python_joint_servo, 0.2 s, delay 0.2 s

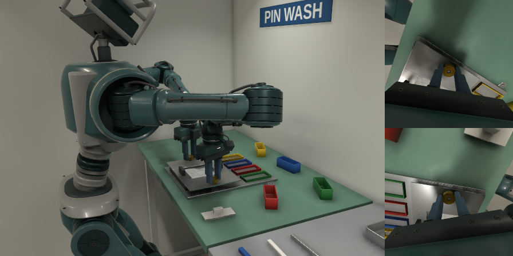R joints 92 39 -109 129 -100 76 159, 317 -119 49, 0 0 -100, -92 -39 0, 28. L joints 94 35 -111 127 82 -74 -157, 319 105 48, 0 0 -100, 94 34 0, 27. Torso joints 406. Base. Camera -78 -988 484, 34 90 -27, 93 -36 -4
right.servo_j([1.614, 0.677, -1.902, 2.256, -1.743, 1.318, 2.767])
right.gripper.move(0.028)
left.servo_j([1.647, 0.611, -1.934, 2.223, 1.425, -1.284, -2.744])
left.gripper.move(0.027)
torso.move(0.406)
base.move(0.000, 0.000, 0.000)

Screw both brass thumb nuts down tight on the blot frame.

right.servo_j([1.652, 0.674, -1.937, 2.261, -1.733, 1.284, 2.137])
right.gripper.move(0.040)
left.servo_j([1.628, 0.620, -1.909, 2.224, 1.424, -1.303, -2.119])
left.gripper.move(0.040)
torso.move(0.405)
